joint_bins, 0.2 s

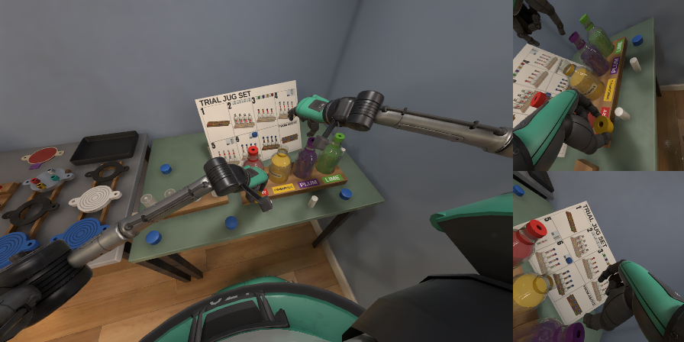R joints 63 82 -70 123 38 -36 27, 519 -278 232, 45 -16 -88, 79 53 31, 43, tips 15 7 124, 15 86 125, 6 44 74, -10 40 66, -21 39 60. L joints 45 22 -70 111 32 -69 25, 378 -97 98, 1 0 -100, -61 79 -1, 16, tips 17 -24 124, 15 -65 125, 7 -45 63, -10 -43 56, -22 -42 51. Torso joints 311. Base. Head -14 48. Camera 103 -19 571, 61 -17 -78, -24 -97 2

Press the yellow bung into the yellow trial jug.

130 125 132 123 136 110 143 115 128 128 128 128 128 128 128 128 128 128 128 128 128 128 128 145 117 135 125 144 114 126 3 127 130 129 127 126 130 128 128 128 128 128 128 128 128 128 128 128 128 128 128 128
